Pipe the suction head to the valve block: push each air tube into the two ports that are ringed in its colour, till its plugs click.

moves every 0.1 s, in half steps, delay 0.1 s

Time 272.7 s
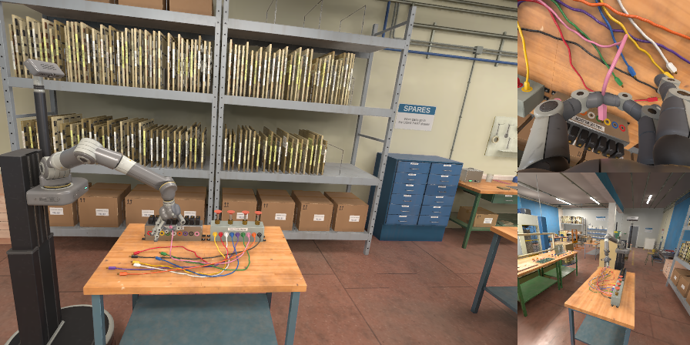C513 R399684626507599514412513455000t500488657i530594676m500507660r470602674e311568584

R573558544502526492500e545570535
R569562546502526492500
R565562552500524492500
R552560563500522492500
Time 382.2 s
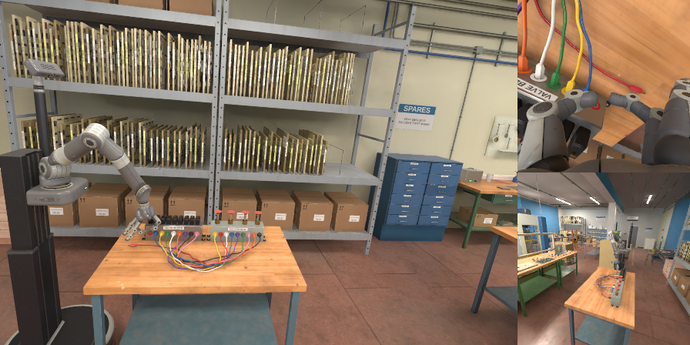C513 R351701654505599514418512444016t500479658i530621660m500519660r470625657e310553599

R480498495496464504500i500505496
R480498495496466504500
R482498498496466502500i500502498
R482498498496464502500
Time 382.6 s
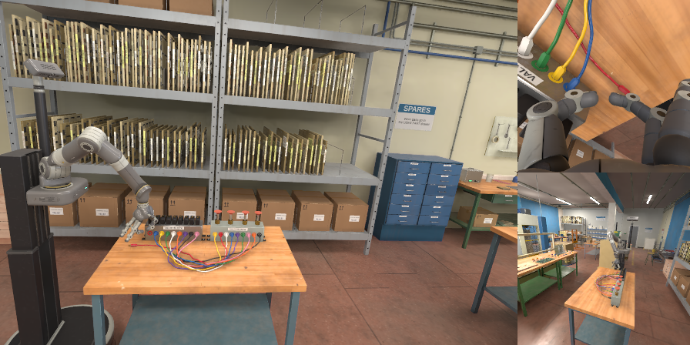C513 R347700653499599512436509423016t500479658i530624657m500519660r470625657e310556593

R482496498496464502500
R482496498496466502500
R482498498494466502500
R482498498494464502500
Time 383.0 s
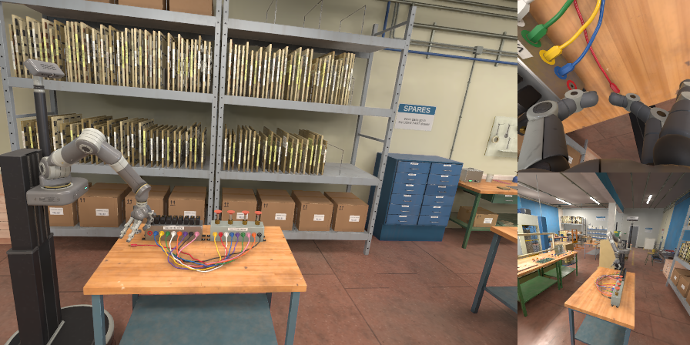C513 R343700652496600508460505409016t500479658i530624657m500519660r470625657e310557592

R480498497496464500500
R480498495496464500500e498504494
R480496495494464500500e498500494
R482496498494466500500
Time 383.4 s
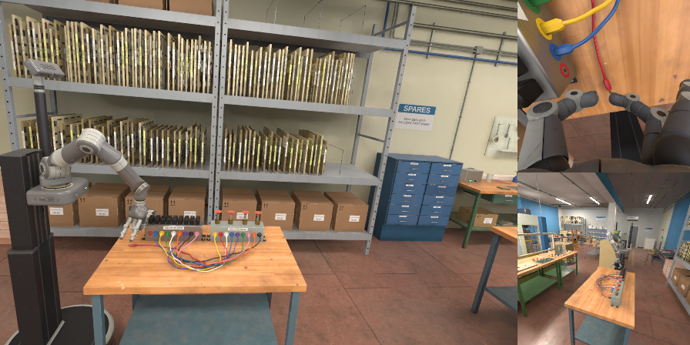C513 R339699652494600503487502401016t500479658i530624657m500519660r470625657e310558591

R482498498496466500500
R480498497496464500500
R480496495496466498500
R482496498496468498500
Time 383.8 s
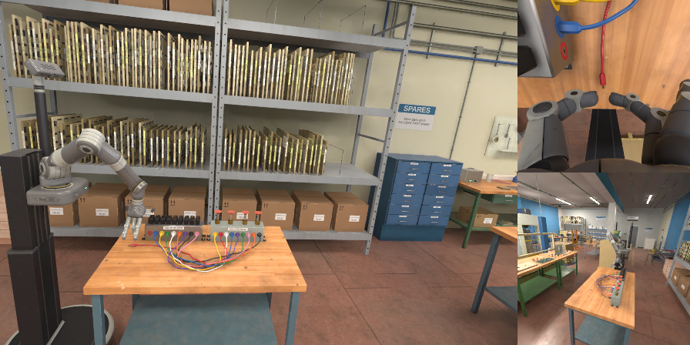C513 R334699651494600497514498401016t500479658i530624657m500519660r470625657e309558591

R486498498496474498500
R490498498498482500500
R496500500498492500500
R498500500
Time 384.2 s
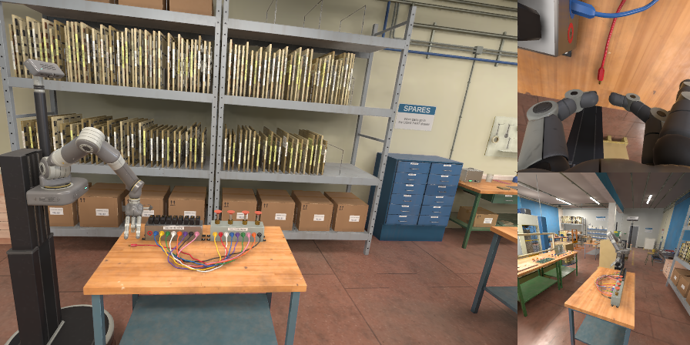C513 R331698650497600494534495406016t500479658i530624657m500519660r470625657e309556592

R498500500500500500500
hold
R502504500
R510522502e514526496
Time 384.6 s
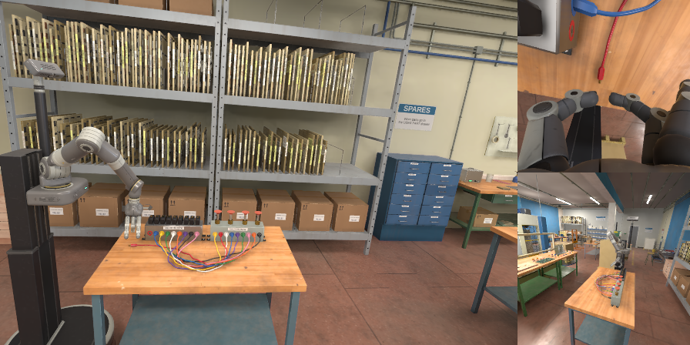C513 R331698650497600494534495406016t500479658i530624657m500519660r470625657e309556592

R518544504
R528568507
R532584507502500500500
R522578505e534574507
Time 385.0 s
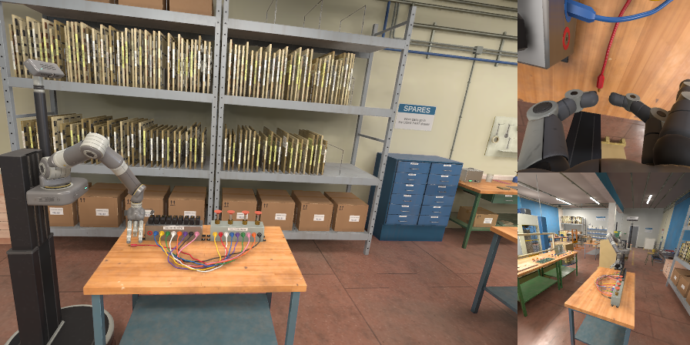C513 R335707651497600494534495406016t500479658i530624657m500519660r470625657e315565593

R510564502e524558503
R502546500e516538506
R498530500e510526506
R500514500
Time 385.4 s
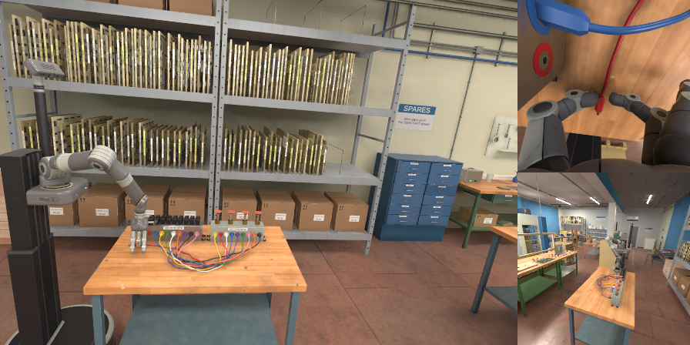C513 R338722652496600494534496406016t500479658i530624657m500519660r470625657e321578594

hold
hold
Rt500504500m500496500
Rt500505500m500495500
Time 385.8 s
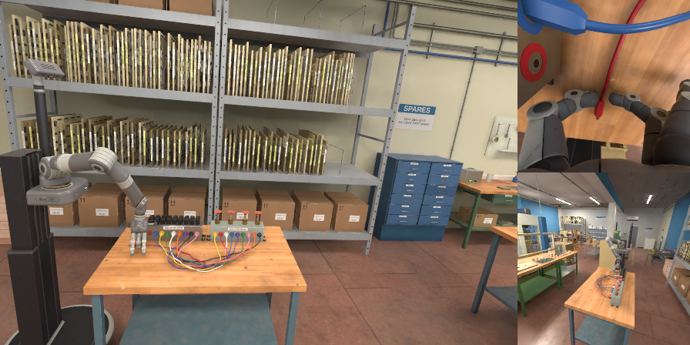C513 R338724652497600495534496406016t500479658i530624657m500519660r470625657e321580594

Rm500495500
Rt500504500m500495500
Rt500503500m500495500
Rt500503500m500495500
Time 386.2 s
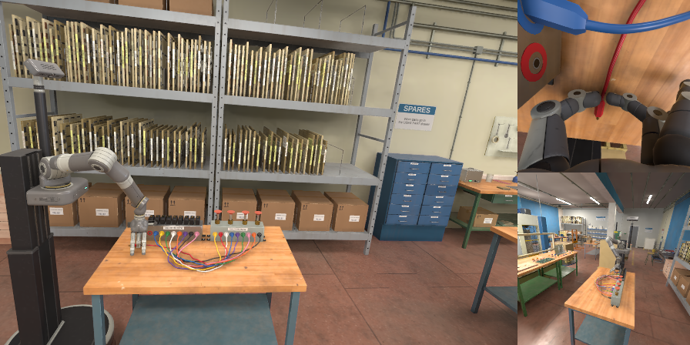C513 R338724652497600495534496406006t500484658i530624657m500513660r470625657e321580594

Rt500504500m500495500
Rt500504500m500495500
Rt500505500m500494500
Rt500501499m500498498
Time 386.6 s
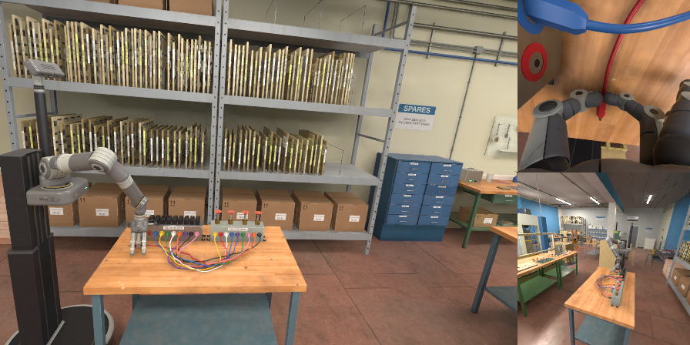C513 R338724652497600495534496406000t500486659i530624657m500509661r470625657e321580594

Rt500507496i500497502m500488493r500497503
R500502500t500512492i500493506m500480486r500493506
Rt500516489i500492506m500474481r500493506
Ri500492506r500492506
